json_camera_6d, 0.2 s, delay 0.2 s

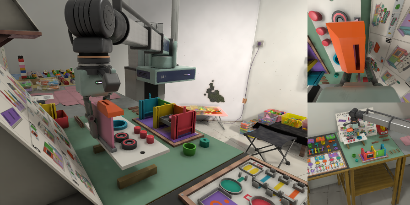R -122 59 415, -2 96 28, -82 15 -55, 10. Camera 269, 1 -96 -28
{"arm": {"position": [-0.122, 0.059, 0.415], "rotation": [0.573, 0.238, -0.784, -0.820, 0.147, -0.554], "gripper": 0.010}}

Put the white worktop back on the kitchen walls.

{"arm": {"position": [-0.093, -0.012, 0.449], "rotation": [0.572, 0.238, -0.785, -0.820, 0.148, -0.553], "gripper": 0.000}}
